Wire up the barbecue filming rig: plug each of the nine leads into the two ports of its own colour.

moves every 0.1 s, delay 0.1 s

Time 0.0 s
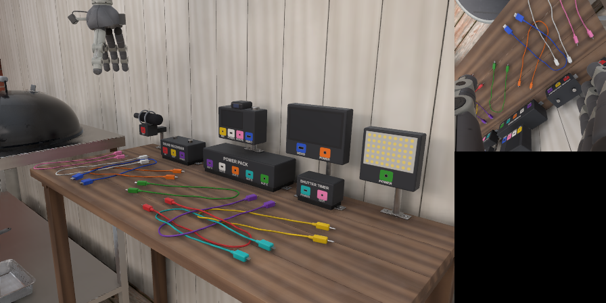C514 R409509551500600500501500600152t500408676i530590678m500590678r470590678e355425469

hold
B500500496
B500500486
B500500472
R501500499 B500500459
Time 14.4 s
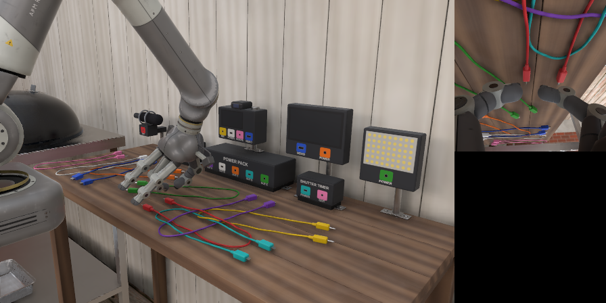C514 R464584484470593520430493429020t500477658i530625656m500520660r470625656e426446442

R502516499498500499500
R502519500
R502518500499501499500
R501514499
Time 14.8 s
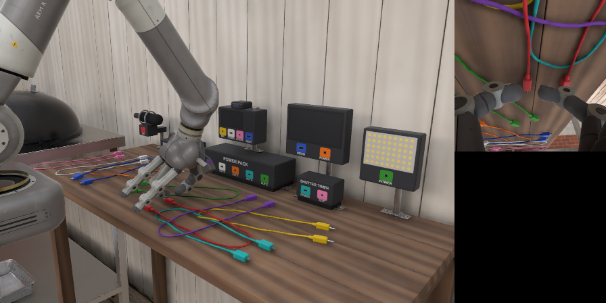C514 R465590484470594518430492429020t500477658i530625656m500520660r470625656e429448445

R500508500
R500504500
hold
hold
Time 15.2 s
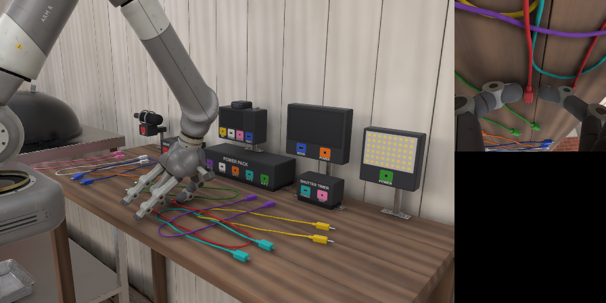C514 R465594484471594518429492430020t500477658i530625656m500520660r470625656e432450447

hold
Rt500506500m500495500
R501500499
Rt500506500
R500499500t500504500m500495500
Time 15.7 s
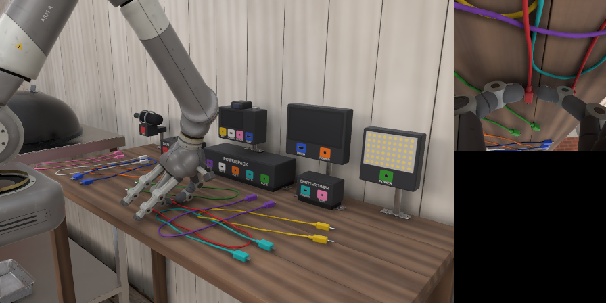C514 R465594484471594518429492430013t500481658i530625656m500517660r470625656e432450447

R500495500t500503500m500495500
R500489500t500503500
R500481500t500501499m500499500
R500477500t500504496i500497503m500492495r500497503
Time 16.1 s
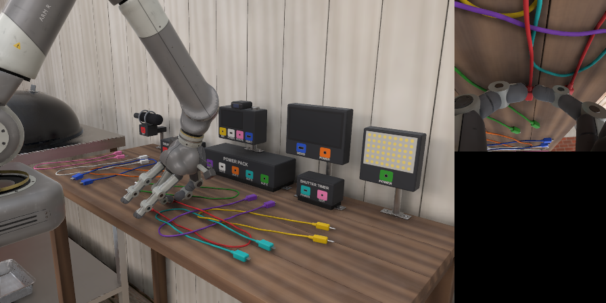C514 R465592484471594518429492430006t500484659i530625656m500513660r470625656e430449446

R500485500t500509493i500494505m500484490r500494505
R500495500t500513491i500493506m500478485r500493506
Ri500492506r500492506
Rt500515491i500492506m500477486r500492506
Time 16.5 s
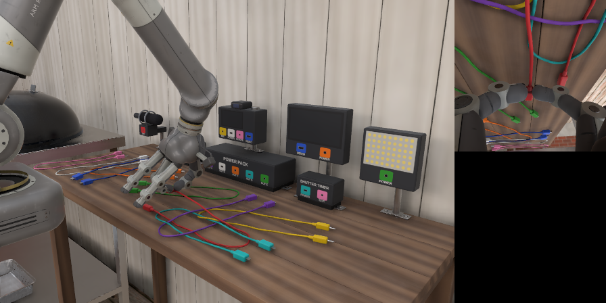C514 R465586484472594518429492430005t500484658i530620661m500513660r470620661e426446443

Ri500492506r500492506
R502494498500498500500t500515490i500492505r500492505
R506482496500494500500t500516489i500492505r500492505
R516473489500486500500i500492505r500492505
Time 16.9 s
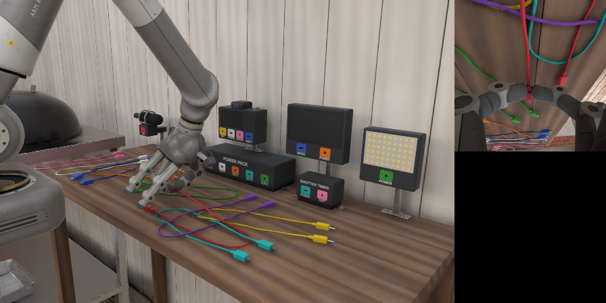C514 R465585483471594518430492429005t500483659i530611668m500511659r470611668e426446443

R529470479500475500500i500492505r500492505
R538471473500468501500i500492504r500492504
R541473470500465501500i500492504m500479487r500492504
R541473470500464500500
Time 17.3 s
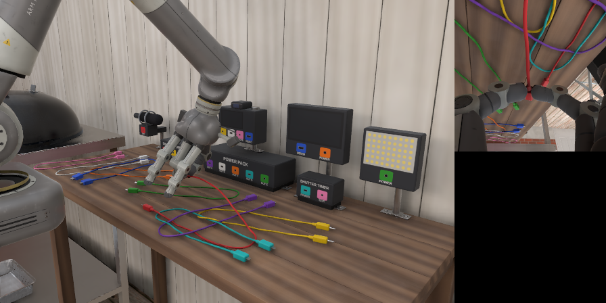C514 R477572475467594507458492410005t500483659i530601673m500511659r470601673e427446441

R540473470499464500500
R541473470499464500500
R541473471499464500500
R541473471499464500500e513505494
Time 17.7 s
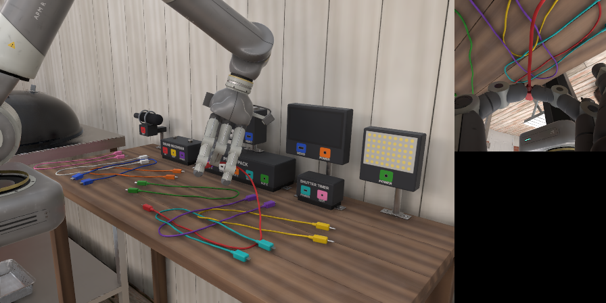C514 R494560461468594489512493401005t500483659i530596676m500511659r470596676e434449440

R540473471499465500500
R541474470500465500500
R540475471500465500500
R539482471499464500500
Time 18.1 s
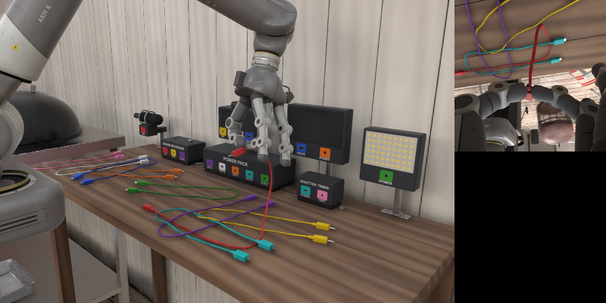C514 R513547447479594474562493422005t500483659i530596676m500511659r470596676e438450437

R537495470499464500500
R535510469499465500500
R533525468500465499500
R532534469500465499500
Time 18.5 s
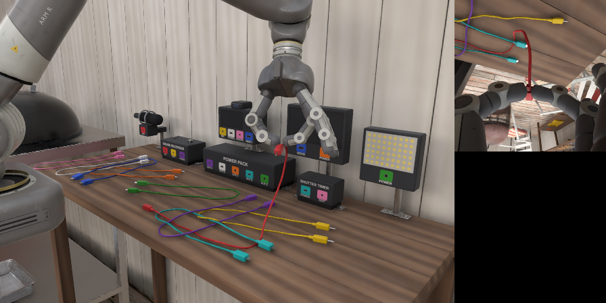C514 R530545433495594466594493465005t500483659i530596676m500511659r470596676e442452434

R531536469500466499500
R531537469501466499500
R530537469501466499500
R530537469501466499500e515510472
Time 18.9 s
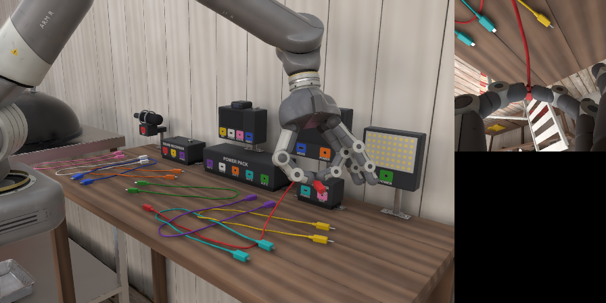C514 R544560419512594468598493518005t500483659i530596676m500511659r470596676e447455427

R530538470501466499500e517514467
R528540471501469498500e519517466
R525543474501472498500
R518541482501479499500t500517487i500499500m500480488r500499500
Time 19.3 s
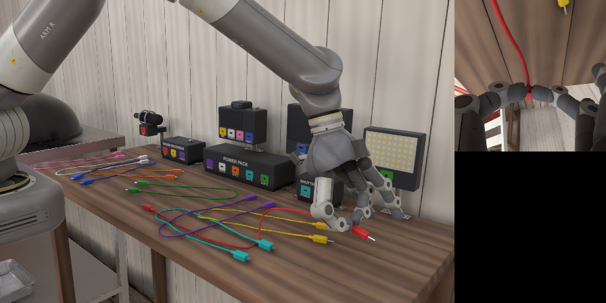C514 R558577406526594478577493563005t500483659i530596676m500511659r470596676e455461413

R508534493501490499500
R501524500
R499514502
R499506500
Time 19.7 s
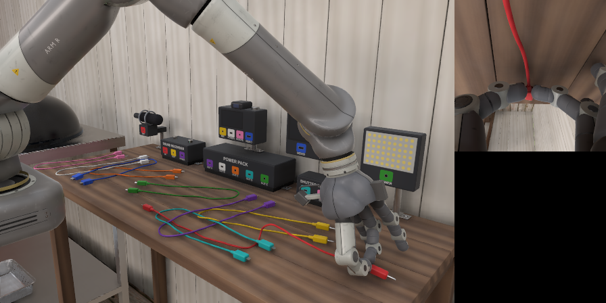C514 R563591401530594485563492577005t500484659i530595676m500512660r470595676e462469406

R499504500
hold
hold
Rt500513491m500484491
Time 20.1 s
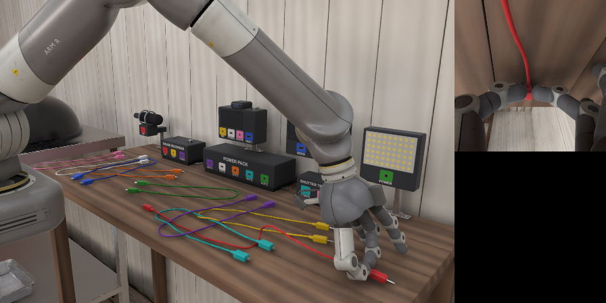C514 R563592401531594486563491577005t500484659i530597675m500512660r470595676e462469406

Rt500505497i500499500m500494497
Rt500499500i500500501m500501500
Rt500497500i500500501m500502500
Rt500496500i500499500m500504500
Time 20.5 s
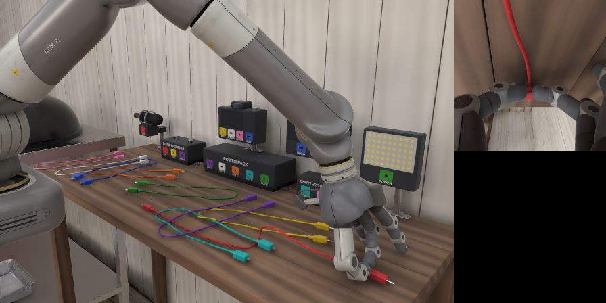C514 R563592401531594486563491577005t500484659i530597675m500512660r470595676e462469406

Rt500495500i500499500m500505500
Rt500494500i500507496m500507500r500514493
R499502501t500496499i500516491r500517491
Ri500519488r500520488
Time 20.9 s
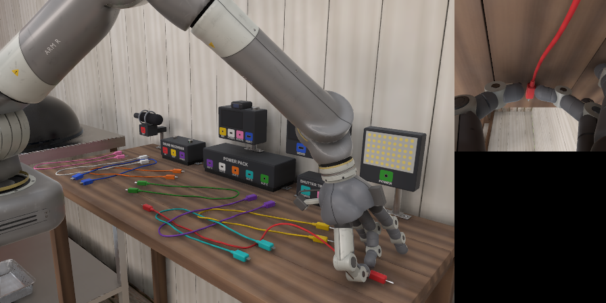C514 R563593401531594486563491577015t500479659i530600673m500517660r470597675e462469406

R500501500i500519487r500517488
R500499500r500513490
R500492500i500507494r500508493
R500484500i500502498r500504496
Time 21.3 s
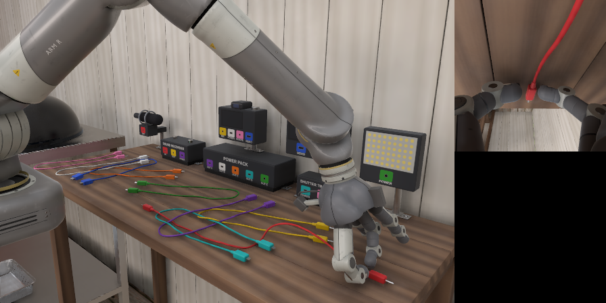C514 R563593401530594485564492577020t500477658i530623659m500520660r470620661e462469406

R502480499499500499500
R504481499i500504497r500502499
R503488500r500501500
Ri500502498
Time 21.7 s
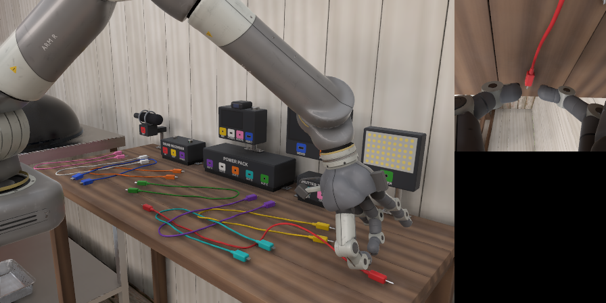C514 R564585401531594484563492577021t500476658i530622659m500521660r470625657e459466407

Rr500499501
hold
hold
hold
R497491506500496500500
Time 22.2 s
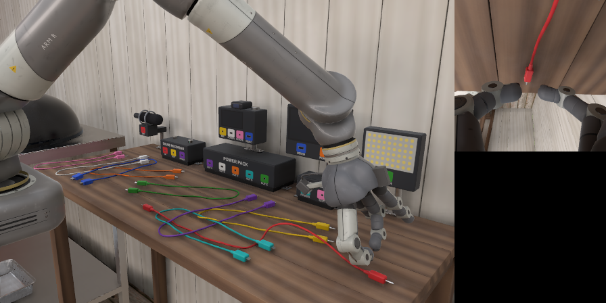C514 R564584401531594484563492577021t500476658i530625657m500521660r470625657e459466407

R492482515500491500500
R484480528500482499500
R478485540500473500500
R476488546499469500500
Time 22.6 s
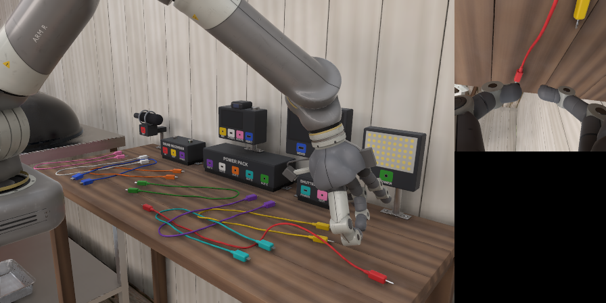C514 R559578410535593491546492588021t500476658i530624657m500521660r470625657e454461406

R476490547500468500500
R475493547501468500500
R475496546501468500500e490497484
R475498548500468500500e495501483
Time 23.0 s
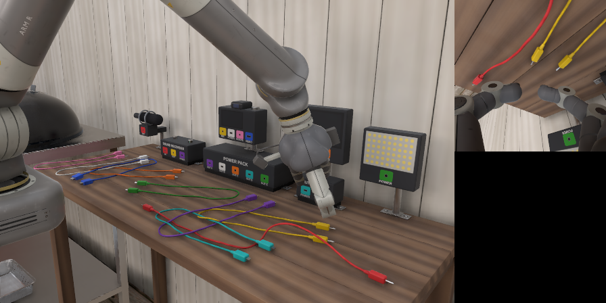C514 R548574431536593507499493600021t500476658i530624657m500521660r470625657e445455403

R475500548501468500500e500504484
R475502548501470501500e504506487
R475504548501473501500
R476506548501479500500
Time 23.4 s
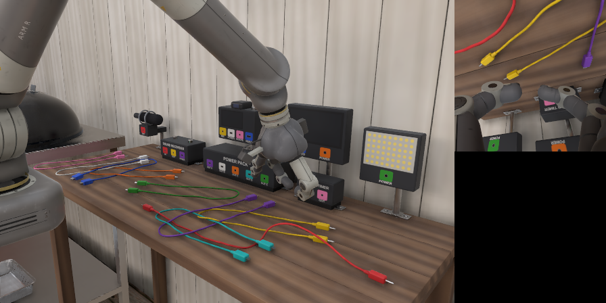C514 R537574453528593522453493588021t500476658i530624657m500521660r470625657e444456397

R476508547501487500500
R475509547501494500500
R477512543
R486517527
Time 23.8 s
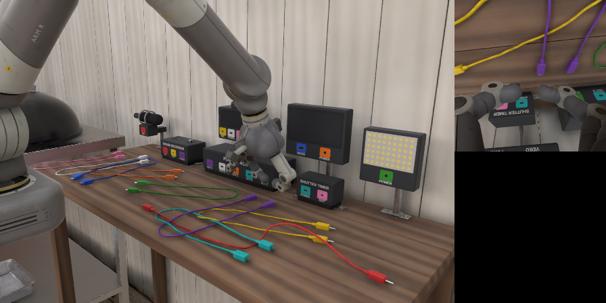C514 R526578474524593528439493579021t500476658i530624657m500521660r470625657e447456402

R495520510
R499514501
hold
hold
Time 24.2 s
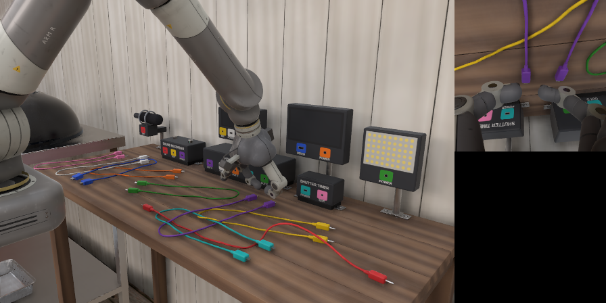C514 R524584479524593528439492579021t500476658i530624657m500521660r470625657e450458408

hold
hold
hold
R501508500500499500500
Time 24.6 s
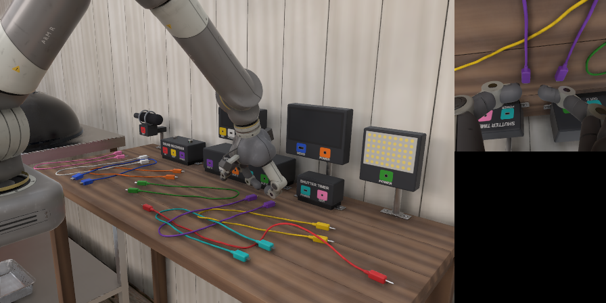C514 R524584479524593528439492579021t500476658i530624657m500521660r470625657e450458408

R502516499
R503519499
R501517500
R500514500
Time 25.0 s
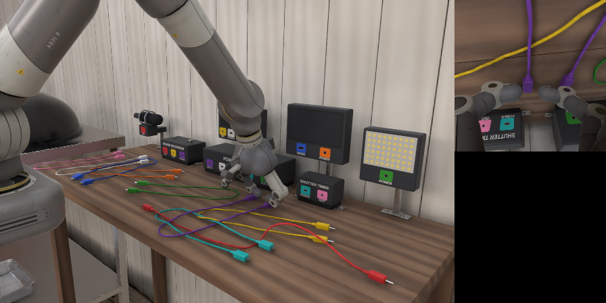C514 R525591479524593528438492578021t500476658i530624657m500521660r470625657e454461409

R500509500
R500504499
hold
hold
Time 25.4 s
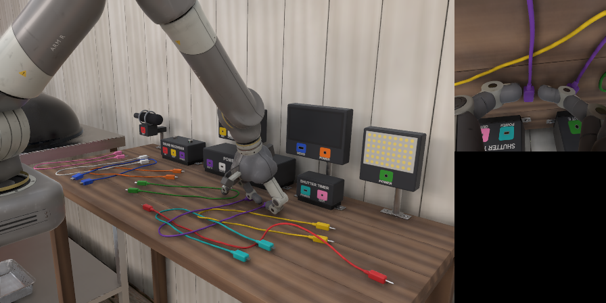C514 R525594479524593528438492578021t500476658i530624657m500521660r470625657e456462410

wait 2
Rt500505500m500496500
Rm500495500
Rt500505500m500495500
Rt500504500m500495500
Rt500503500m500495500
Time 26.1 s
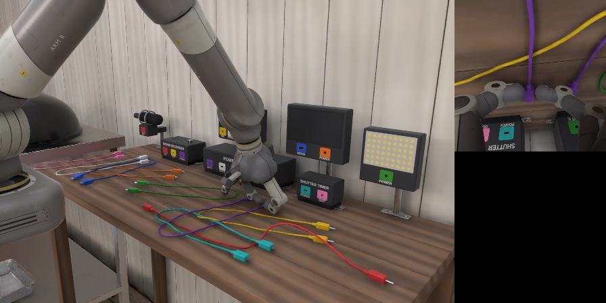C514 R525594479524593528438492578013t500481658i530624657m500516660r470625657e456462410

Rt500499500m500499500
Rt500501498i500498502m500495497r500498501
Ri500495504r500497503
Rt500504498i500495504m500495497r500497503
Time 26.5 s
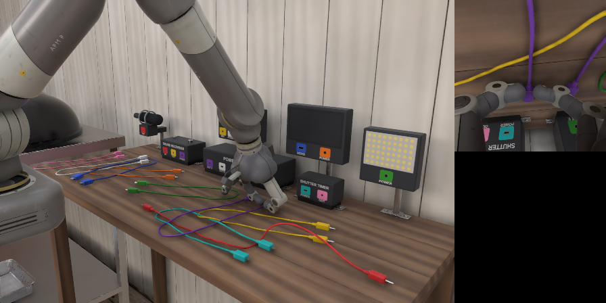C514 R525594479524593528438492578009t500481658i530624658m500514660r470622659e456462410

R500495500i500495504m500495498r500499501
R500489500i500492506m500494497r500498502
R500481500t500505498i500492506m500493497r500496503
R500477500i500492506m500492496r500495504
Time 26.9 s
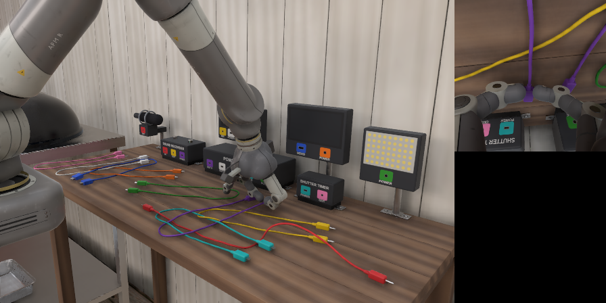C514 R524591479524593528438492578009t500482658i530616664m500514660r470619662e455461409

R500484500t500506497i500492505m500491496r500495504
Ri500492505r500493505
Rt500507496i500493504m500490495r500495503
Rt500508496i500492504m500489494r500496503
